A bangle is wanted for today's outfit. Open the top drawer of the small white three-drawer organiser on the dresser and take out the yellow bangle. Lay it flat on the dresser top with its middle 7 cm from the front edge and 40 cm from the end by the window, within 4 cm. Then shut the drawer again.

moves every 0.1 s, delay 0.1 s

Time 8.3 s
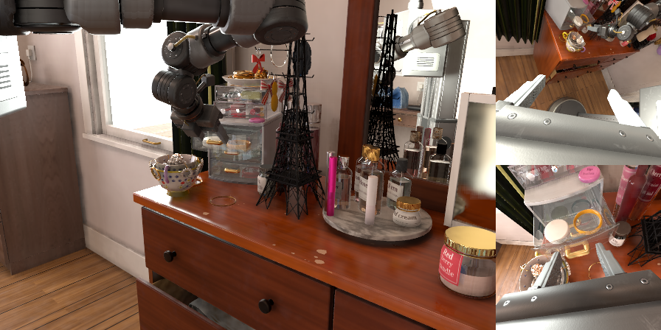C516 R476564529532566568590501456060e511489466 L347510530577564495523464410110e242490509

R502485503498508502500e474468552
R503484503498509501489e472464545
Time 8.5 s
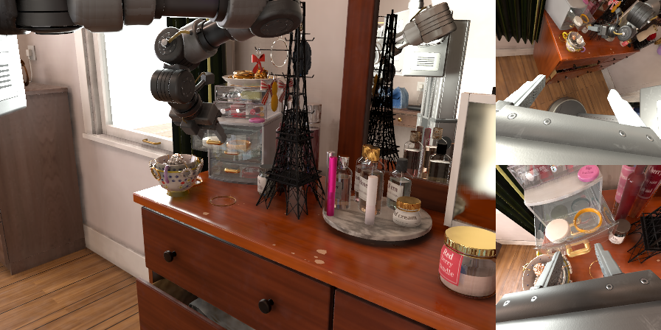C516 R476562529533568566589502454056e508484475 L347511530577564495523464410110e242490509

R506487504497511502500e472460537
R508487510495516503486e473458531
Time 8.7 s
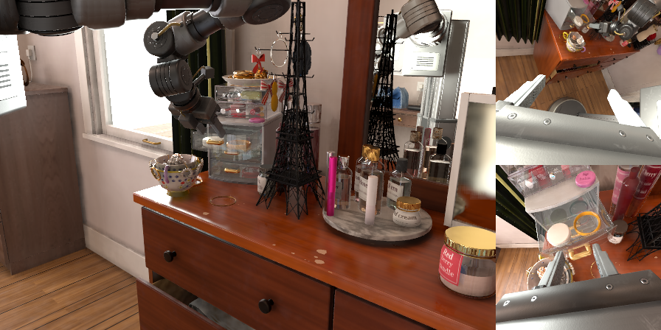C516 R476559530535569563586503449045e503478483 L347511530577564495523464410110e242490509

R509491516494519504500e478468523
R509496521494520505487e481481518
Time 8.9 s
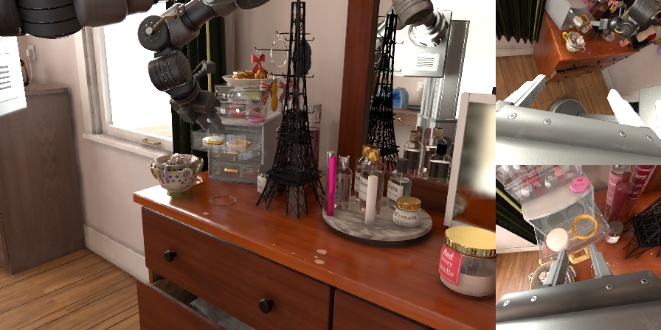C516 R477557531539571558581503441032e498470489 L347510530577564495523464410110e242490509

R508501523494519505500
R509503524494519505500
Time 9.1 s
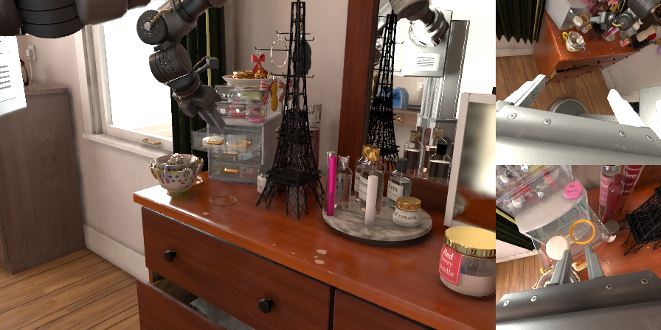C516 R479556535544575549572503431019e495466493 L347510530577564495523464410110e242490509

R509509524494519505500
R510515525495518505500
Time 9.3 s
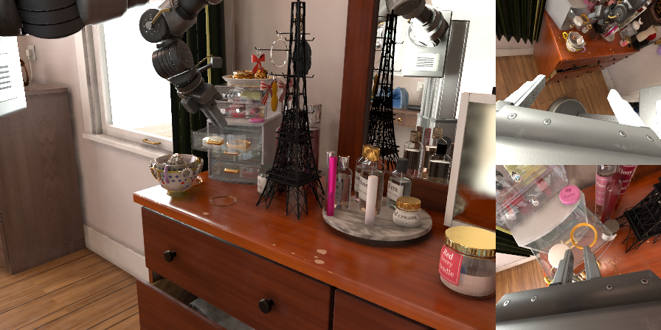C516 R481556540547578540562502422019e492464495 L347511530577564495523464410110e242490509

R509517521496514505500
R507515516497510504500
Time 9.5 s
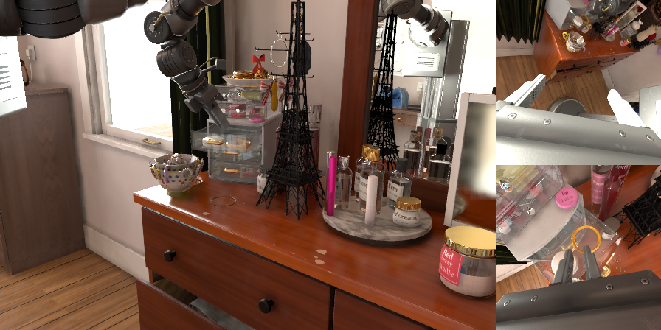C516 R483559545549581531552501414019e489465499 L347510530577564495523464410110e242490509

R504510509498506502500
hold
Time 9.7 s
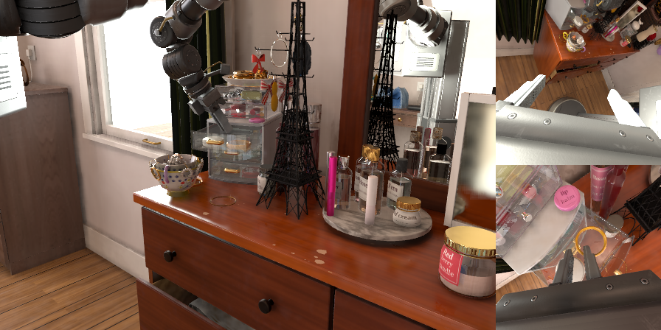C516 R484562548549584525545500411019e488467501 L347511530577564495523464410110e242490509

hold
hold
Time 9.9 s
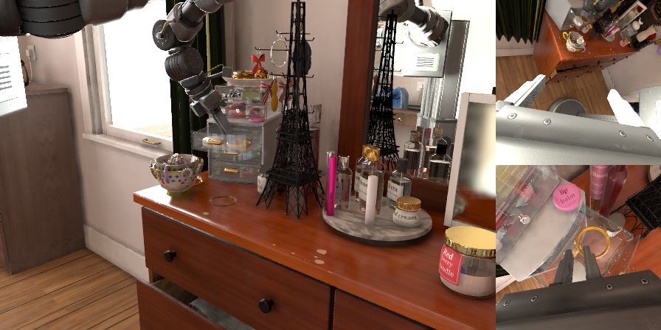C516 R485564549549584523543500410019e486468502 L347511530577564495523464410110e242490509

hold
R503504501
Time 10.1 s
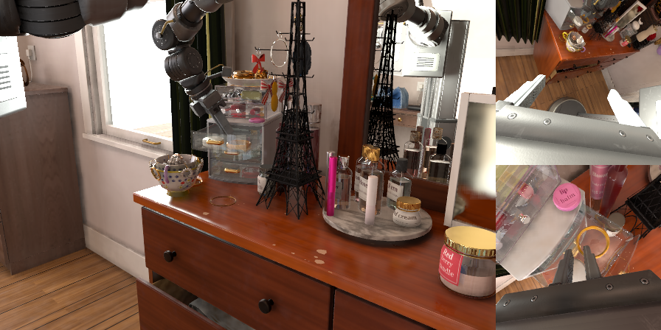C516 R485563549549584523543500410019e487468502 L347510530577564495523464410110e242490509

R506509503
R508513504
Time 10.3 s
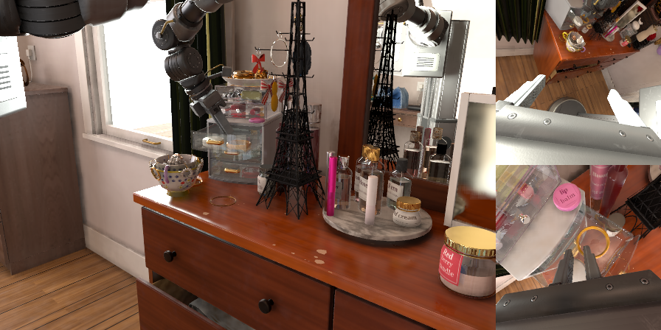C516 R485564549549584523543500410019e487468502 L347510530577564495523464410110e242490509

R508513505
R507512504e504513499
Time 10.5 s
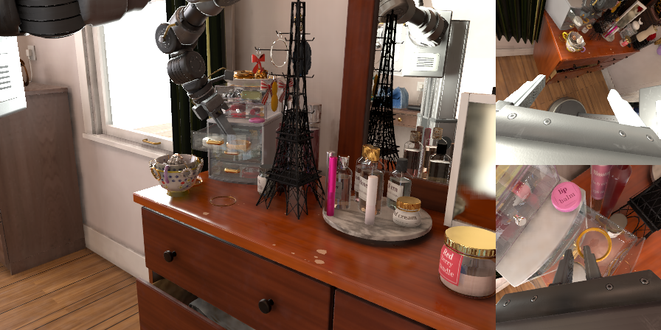C516 R487566550549584523543500410019e487470502 L347510530577564495523464410110e242490509

R506510503e505514498
R504506502
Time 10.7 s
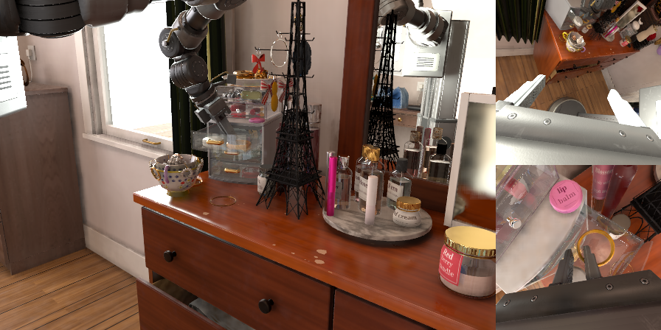C516 R488569551549584523543500410019e487472502 L347510530577564495523464410110e242490509

hold
hold
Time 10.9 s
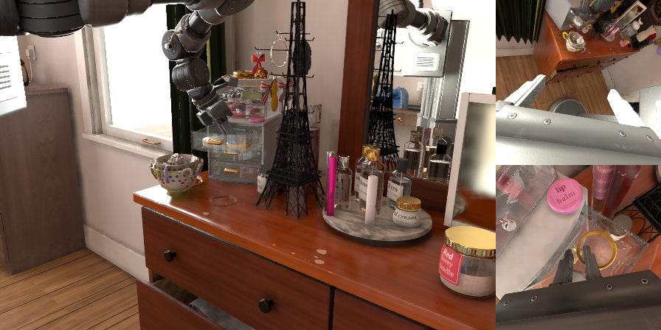C516 R489570551549584523543500410019e488474502 L347511530577564495523464410110e242490509

R500499499500500500481
hold
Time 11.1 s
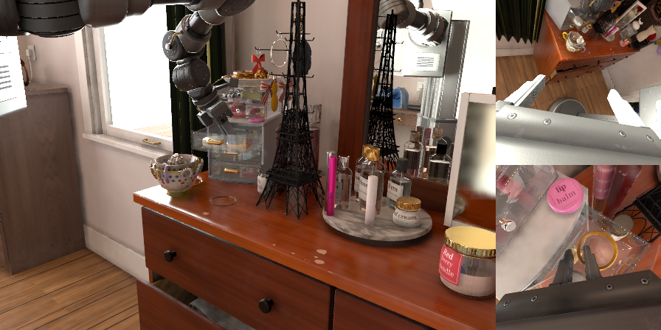C516 R489570552549584523543500410019e488474502 L347511530577564495523464410110e242490509

R500500500
hold
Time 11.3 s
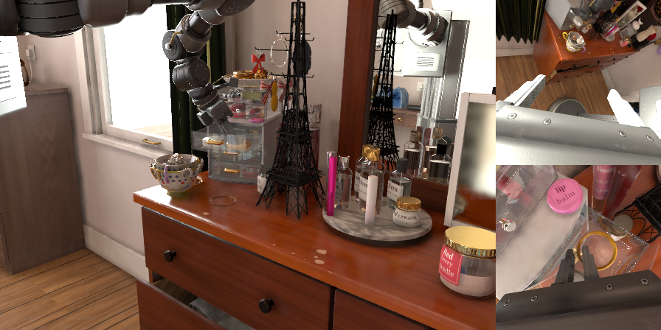C516 R489570551549584523543500410007e489474502 L347510530577564495523464410110e242490509

hold
hold
hold
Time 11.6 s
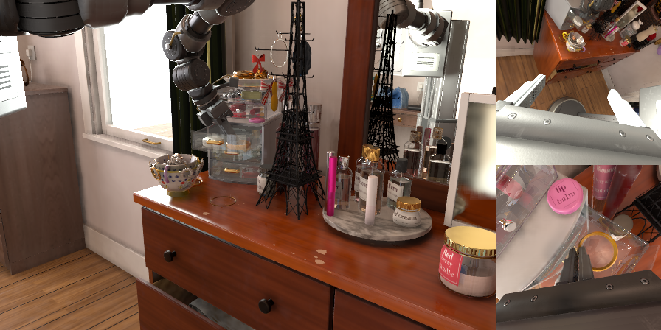C516 R489570552549584523543500410005e488474502 L347510530577564495523464410110e242490509

hold
R499490499500499500500
R498479498500498500500
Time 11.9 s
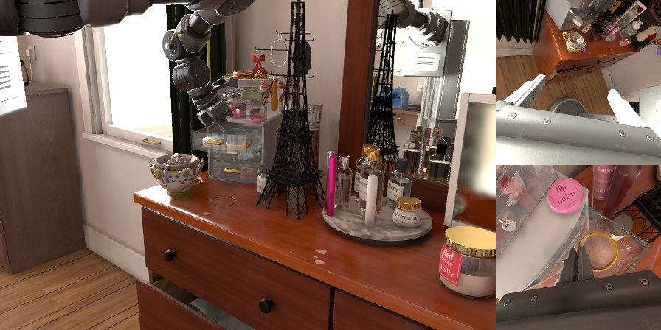C516 R489570552549584523543500410005e488474502 L347510530577564495523464410110e242490509

R497469497500498500500
R497467495500497500500
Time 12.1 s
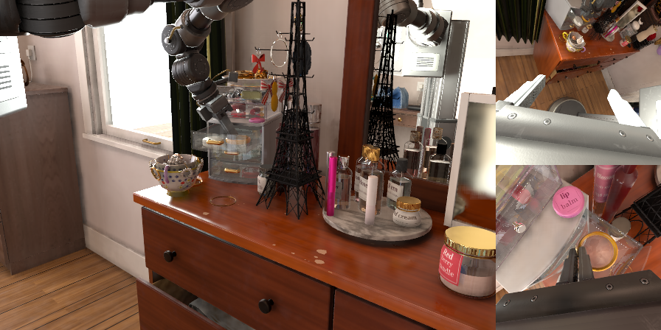C516 R489565551549584524544500410005e489472501 L347511530577564495523464410110e242490509

R498469494500497500500
R499476494500497499500
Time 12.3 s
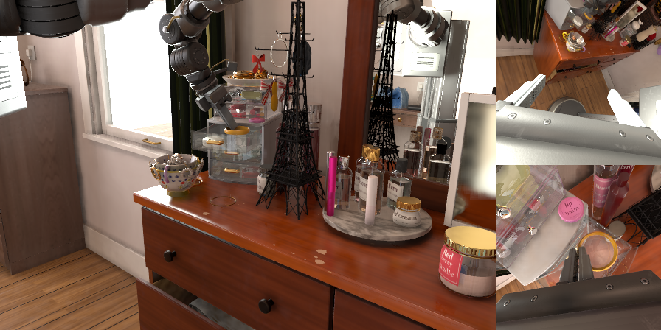C516 R488559550548584525546500411005e491469498 L347510530577563495523464410110e242490509

R500486496
R500495499500499500500
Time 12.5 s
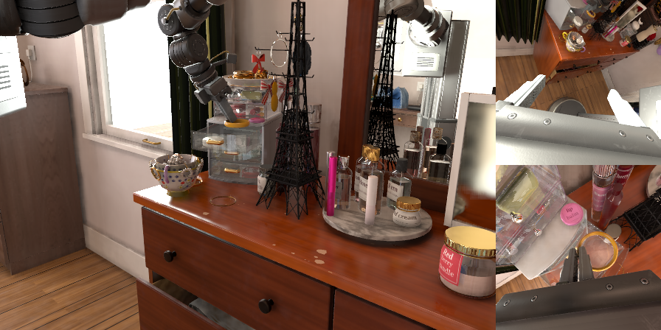C516 R488554549548584526548500412005e492467496 L347510530577564495523464410110e242490509

R500499500
hold
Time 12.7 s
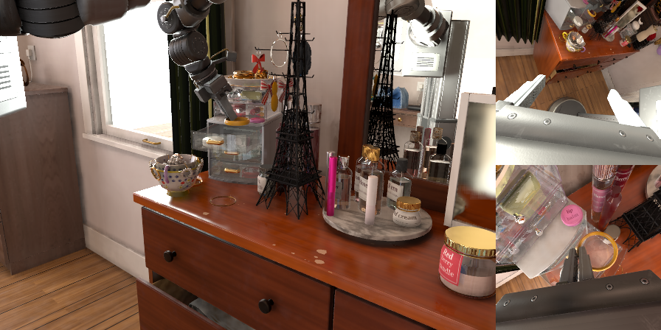C516 R488554549548584526548500413005e493466495 L347510530577564495523464410110e242490509

hold
R496501489499497501500
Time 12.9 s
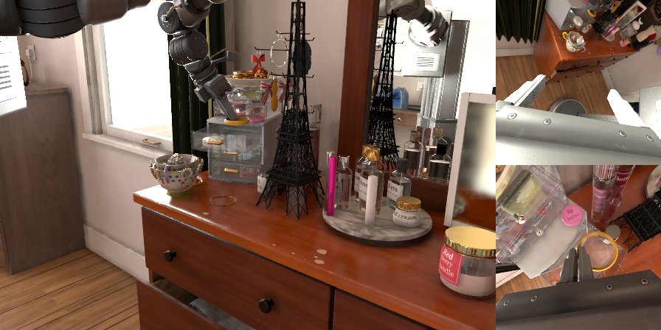C516 R488554549548584526548500413005e493466495 L347511530577564495523464410110e242490509

R492502477498494502500e510498487
R487503463498491503500e516499479
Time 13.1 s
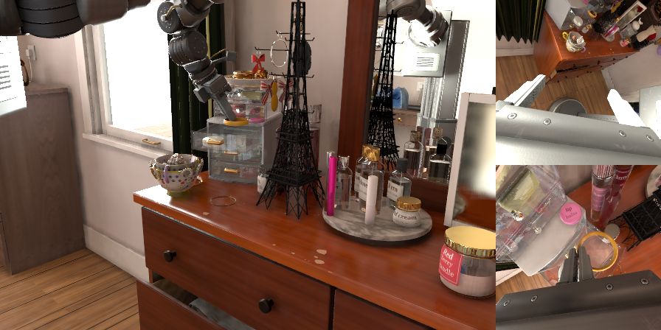C516 R487554547546584527551500414005e493466495 L347511530577564495523464410110e242490509

R484503454497488504500e520502473
R484506447497486504500e524508467
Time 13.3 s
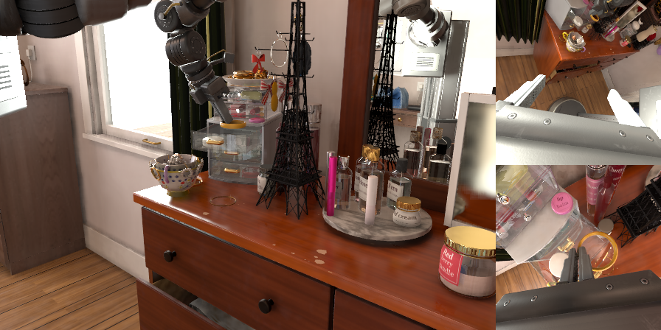C516 R484555539543586529556500417005e496465491 L347511530577563495523464410110e242490509

R487510446496486504500
R497519449498490503500
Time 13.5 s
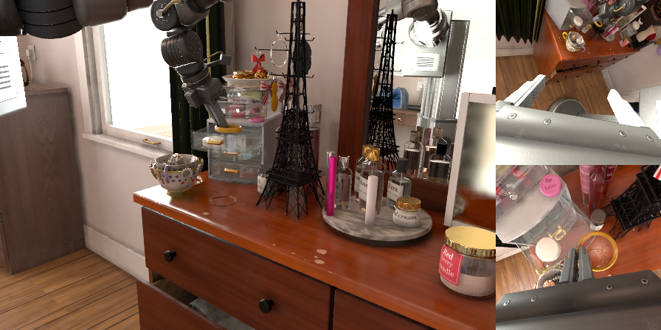C516 R481556528537587531564500423005e501467485 L347510530577563495523464410110e242490509

R507527454500495500500
R517534459
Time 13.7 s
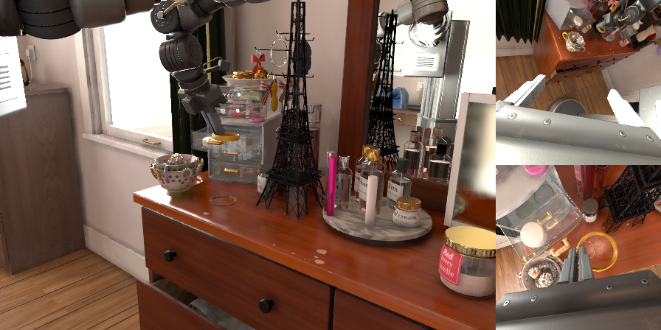C516 R481560519534588532569500427005e505470478 L347510530577563495523464410110e242490509

R522537463502499498500
R524538466502500498500
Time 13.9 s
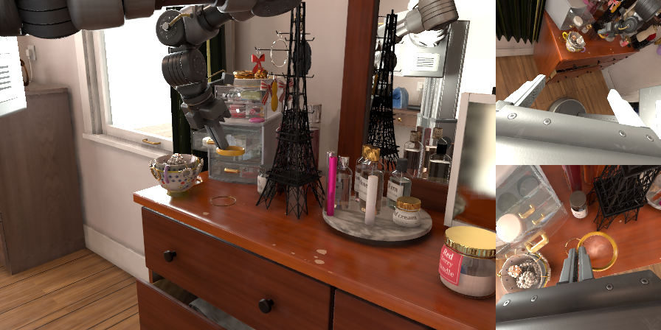C516 R484567511535588533569500428005e509477471 L347510530577564495523464410110e242490509

R524538466503500498500
R522537468503500498500
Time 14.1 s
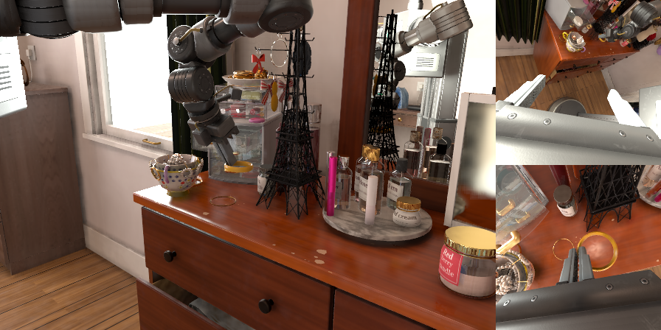C516 R489574504536587534569500428005e513484461 L347510530577564495523464410110e242490509

R522536469503500498500e508515434
R518535474502500498500
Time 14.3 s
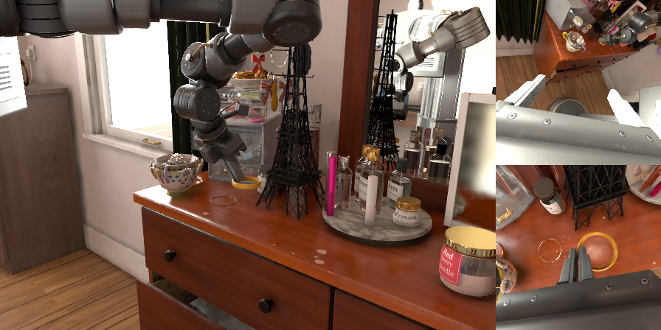C516 R493582498537585536569500428005e516489449 L347510530577564495523464410110e242490509

R518536479502500498500
R515534486
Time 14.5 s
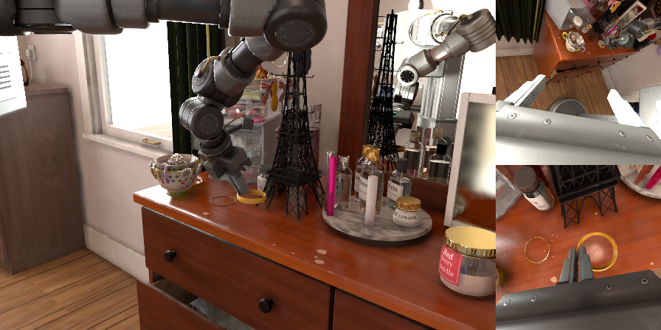C516 R497589493539585536569499427005e516491441 L347510530577564495523464410110e242490509

R507528496
R503522499501499500500
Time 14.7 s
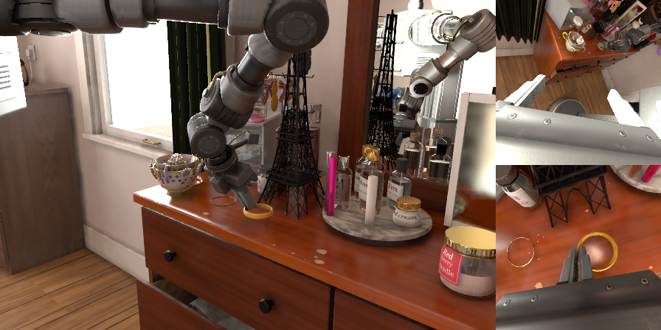C516 R499595491540584537569500427005e517491437 L347510530577564495523464410110e242490509

R501515501
R499508501
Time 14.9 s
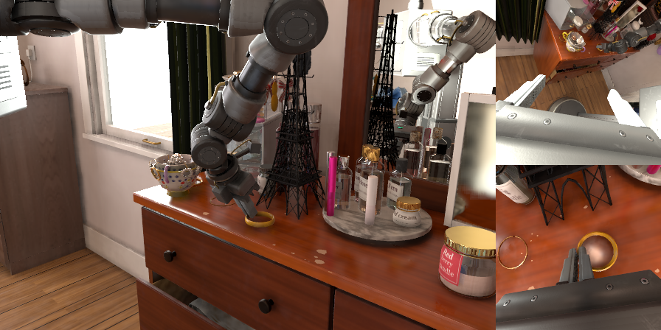C516 R500600490540584538569500428005e516492441 L347511530577564495523464410110e242490509

hold
R499501499
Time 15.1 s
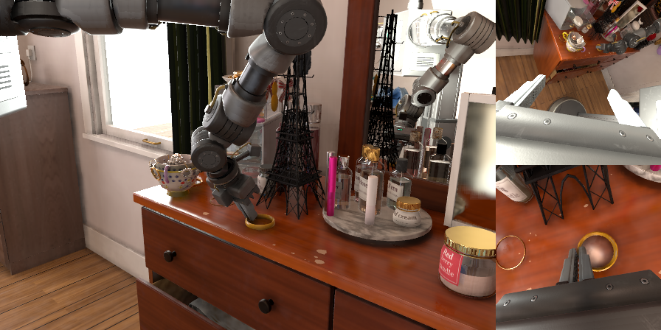C516 R500601491540584538569500428005e516492443 L347510530577564495523464410110e242490509

hold
hold
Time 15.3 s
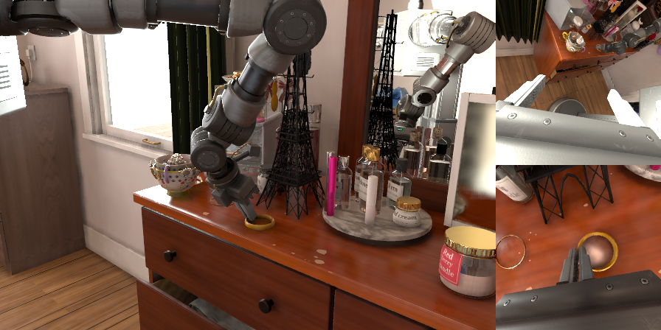C516 R500601490540584538569500428005e516492443 L347510530577564495523464410110e242490509

R500501501500500500515
hold
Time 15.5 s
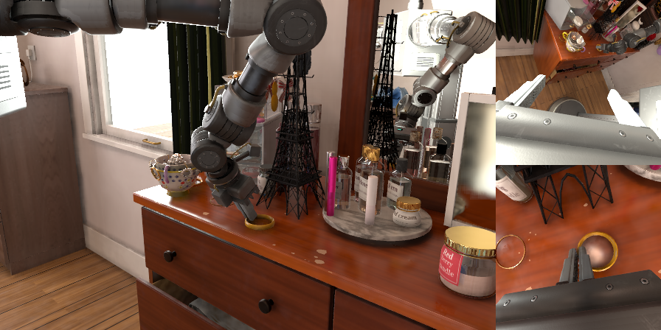C516 R500601490539584538569500428005e516492443 L347511530577564495523464410110e242490509

hold
hold
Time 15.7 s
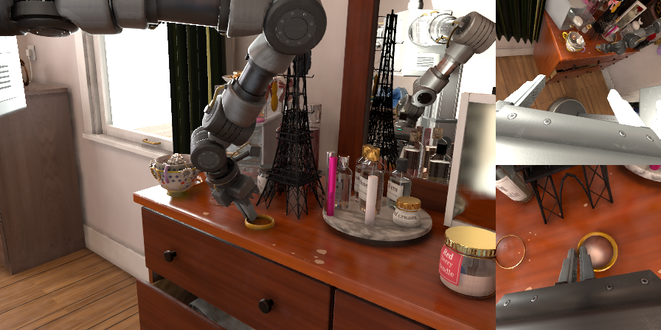C516 R500601490540584538569500428014e516492443 L347510530577564495523464410110e242490509

hold
R499500500
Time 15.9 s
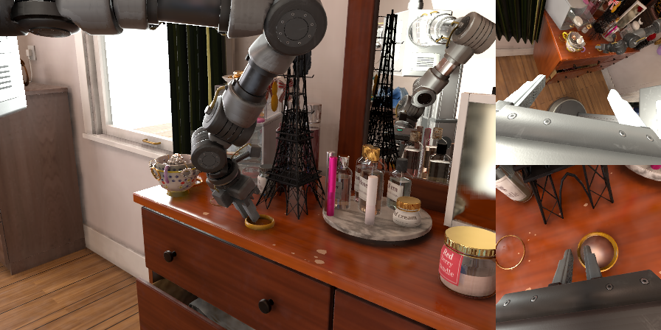C516 R500601491540584538569500428020e516492443 L347511530577564495523464410110e242490509

R498496499
R498486498500499500500
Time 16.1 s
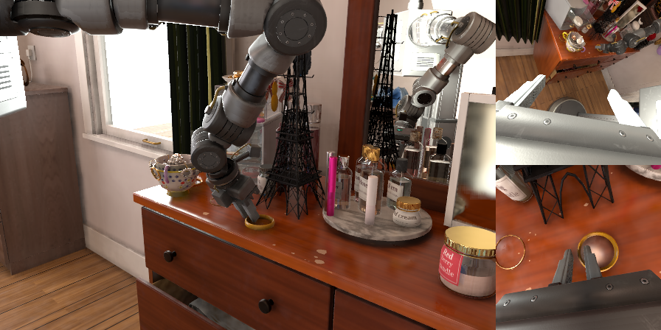C516 R500601490540584538569500428020e516492443 L347510530577564495523464410110e242490509

R494473502502497499506
R487461511504493497500e502489477
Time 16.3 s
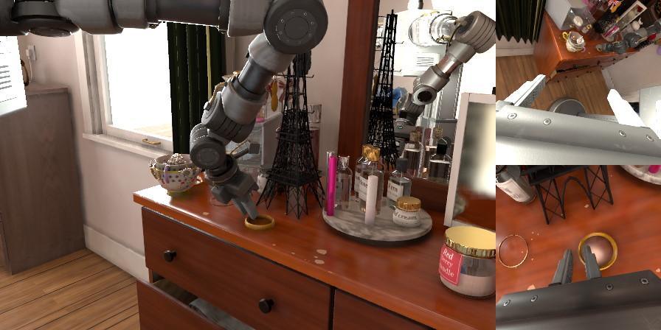C516 R499598490539584538570500429020e516492441 L347511530577564495523464410110e242490509

R477456522507489495514e502490490
R470459534508486495500
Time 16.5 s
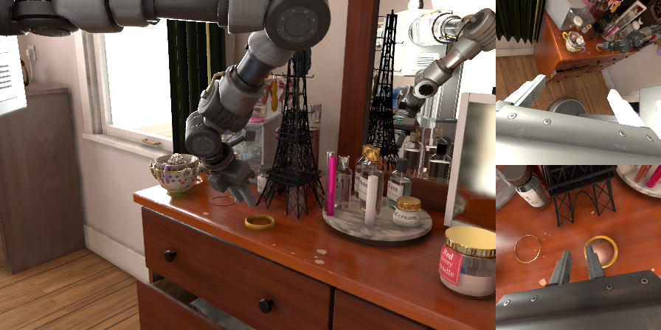C516 R496590493539581543574501432033e517490435 L347510530577564495523464410110e242490509

R466466542508486495513
R465468547509486494500
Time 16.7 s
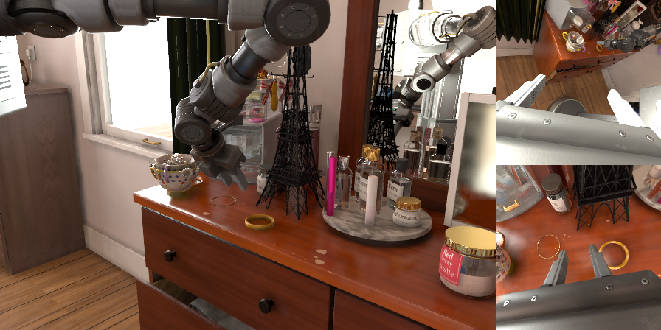C516 R490582499537578551580501440045e517488435 L347511530577564495523464410110e242490509

R465469546509486494511
R467470543508486495500
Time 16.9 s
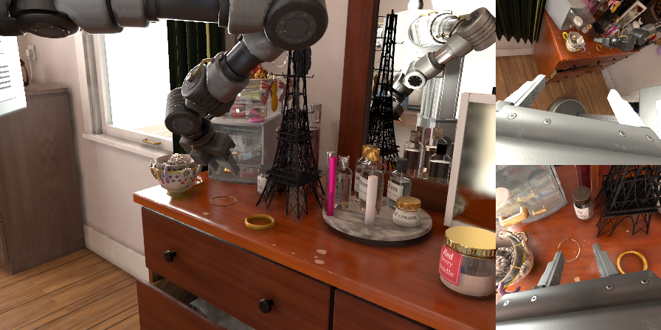C516 R483576509535573559585501448058e516490440 L347510530577564495523464410110e242490509

R473473540508488495500
R483480534506491496500
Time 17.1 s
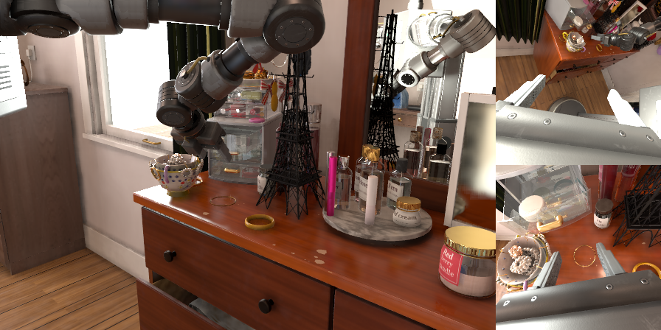C516 R477570517532569565590501456062e516491445 L347510530577564495523464410110e242490509

R493488524504494498500
hold
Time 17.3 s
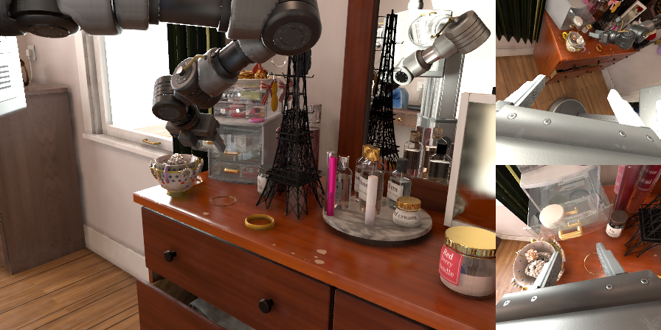C516 R474567523530565569592500461062e515492449 L347510530577564495523464410110e242490509

R500498504501499500500
R500499500
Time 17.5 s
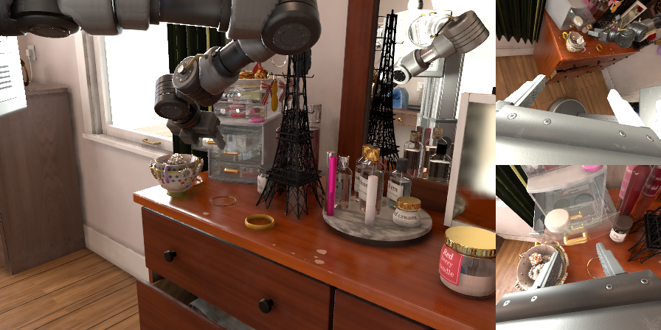C516 R474566525529565571593500462062e515492450 L347511530577564495523464410110e242490509

hold
hold
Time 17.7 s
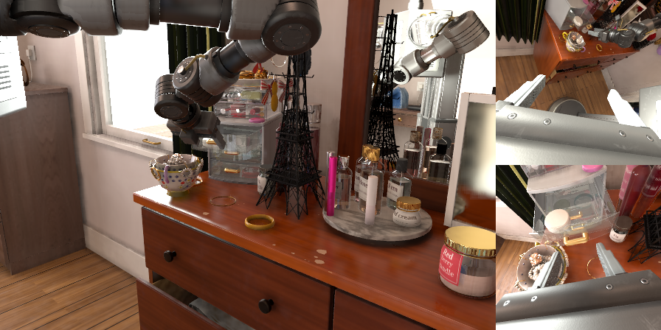C516 R474566525529565571593500462062e515492450 L347510530577564495523464410110e242490509

R502500505
R505500511501500500500
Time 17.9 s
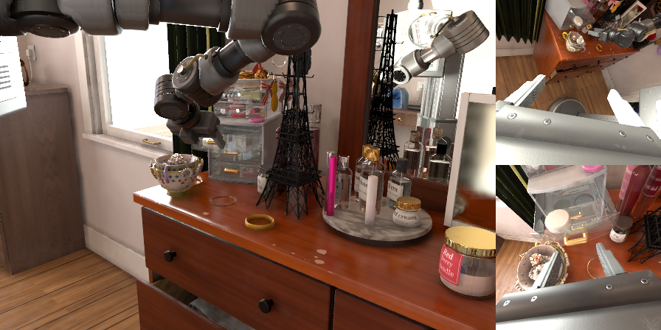C516 R474566525529565571593500462062e515492450 L347511530577564495523464410110e242490509

R507500516
R507500518501500499500
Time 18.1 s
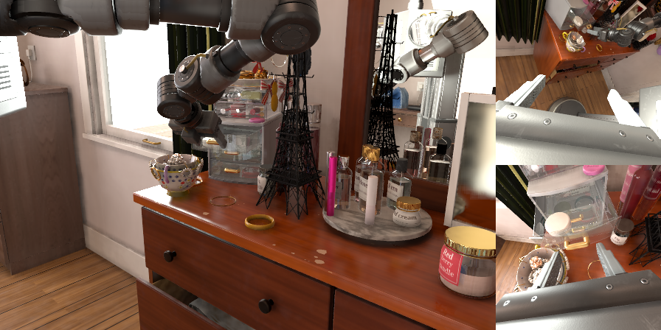C516 R475566528529564571593500462062e515492451 L347510530577564495523464410110e242490509

R508500521501500499500e497498513
R510500525502500499500e497497514
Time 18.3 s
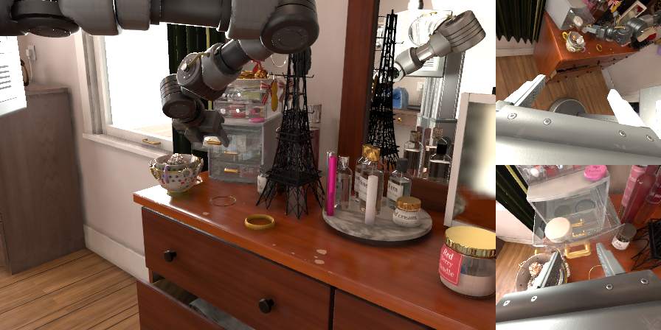C516 R477566531529563572593500462062e515492452 L347510530577564495523464410110e242490509

R512500530
R513501532502500499500
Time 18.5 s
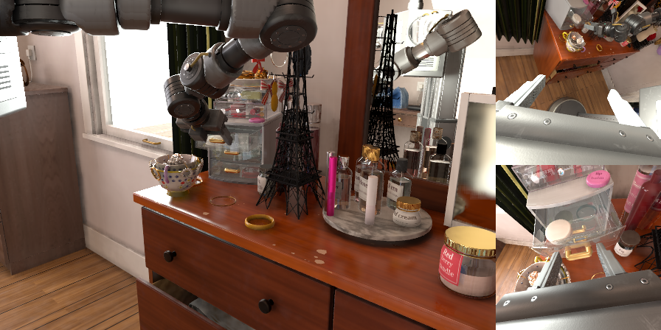C516 R479566537530562573593500462062e514491455 L347510530577564495523464410110e242490509

R514500534503500499500
R513500533503500499500
